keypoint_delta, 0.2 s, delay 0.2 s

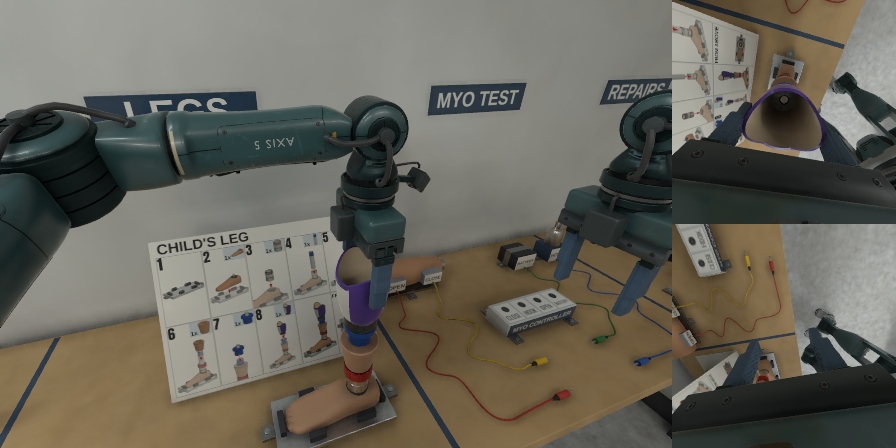R 334 266 324, 0 100 -1, 38 -1 -93, 64. L 38 278 357, -1 100 1, 34 1 -94, 83. Base. Camera 573, 0 47 88, 100 0 0

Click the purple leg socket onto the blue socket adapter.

R500500500 L500512499496501510502501492 B500500500
